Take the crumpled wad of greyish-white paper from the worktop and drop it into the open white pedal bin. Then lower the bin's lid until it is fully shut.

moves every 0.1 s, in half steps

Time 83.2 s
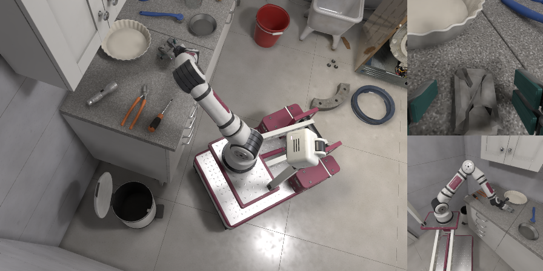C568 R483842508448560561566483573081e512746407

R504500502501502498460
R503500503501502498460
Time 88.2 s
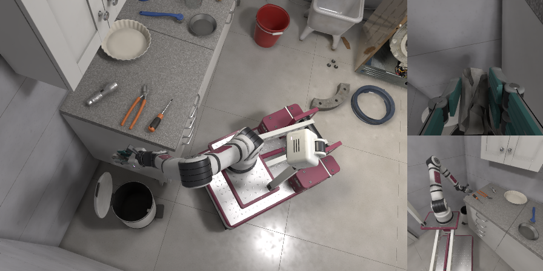C568 R437861364422559521539519590033e518747319

R503606473493500501500
R503606473493502501500e449600466
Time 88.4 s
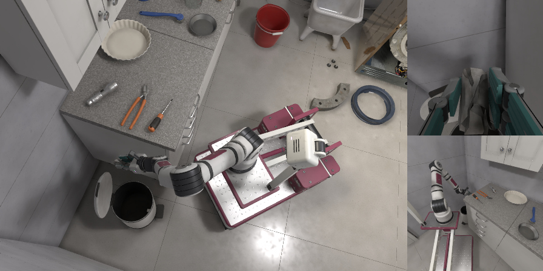C568 R437873361422559520539521589033e512757314

R503606473492502503500e455600466
R504606474492502503500
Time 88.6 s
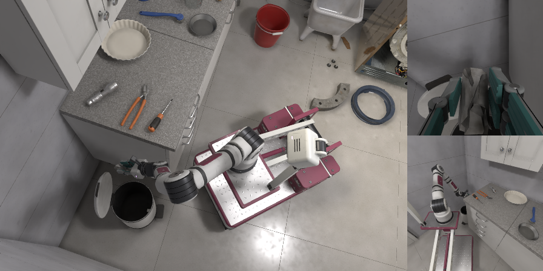C568 R437881358422559519540524589033e507768311

R503606471495502502500e469604476
R503604471495502502500e476600479
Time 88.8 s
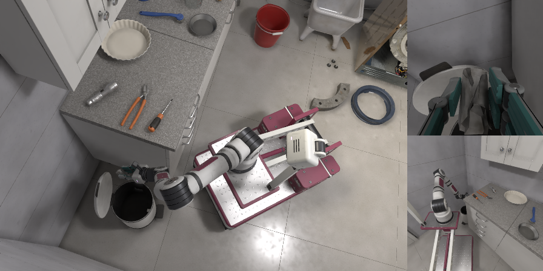C568 R438897354421558519540526588033e504780308

R503606471493502501500
R503602473493502501500
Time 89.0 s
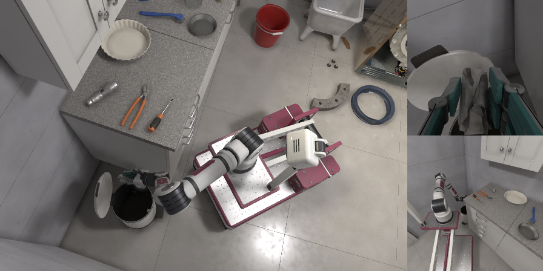C568 R438908351421558518541529586033e502791306

R503604473493500501500
R503606471493500501500e496602494
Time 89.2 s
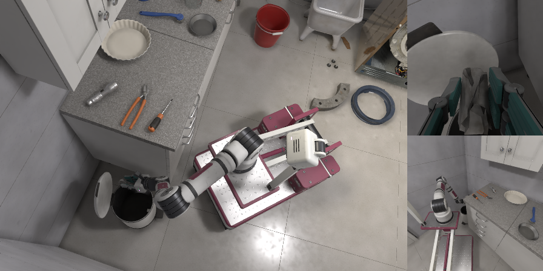C568 R438920348421558517541531586033e501802304

R503604471492502503500e497598501
R503604471493502501500e502598505
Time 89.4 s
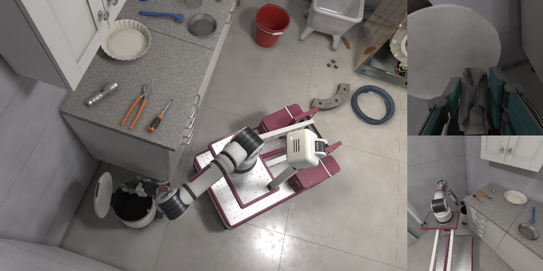C568 R438932345420558516542534584033e501813304

R503604473493502501500e506598507
R503602473493502501500e511596509
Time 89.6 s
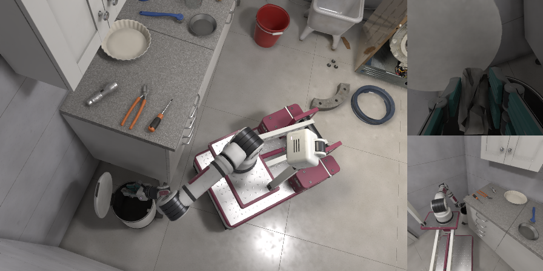C568 R438944342420558515542536583033e502824304

R502592475495502502500e512590512
R503580477495500502500
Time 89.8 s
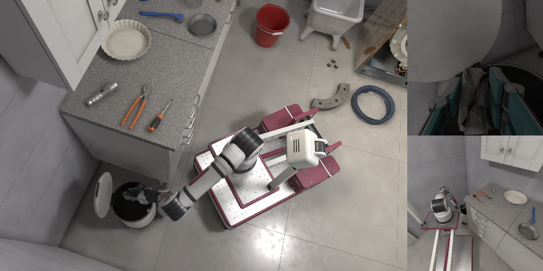C568 R438954339419557515542538582033e503834306

R503566482495500502500
R502554486496500500500
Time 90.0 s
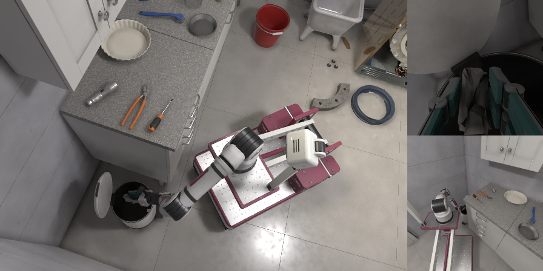C568 R439961338419557514542540581033e505842307

R500538489
R500524494498500499500
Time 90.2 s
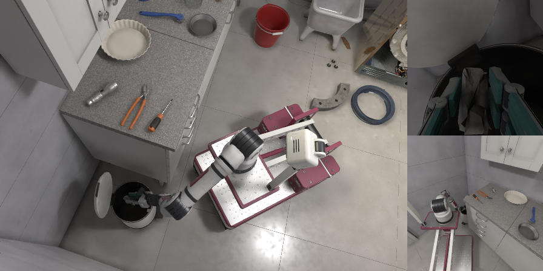C568 R438965337419557514542540581033e506846308

R502512496497500501540
R501502498497500501540
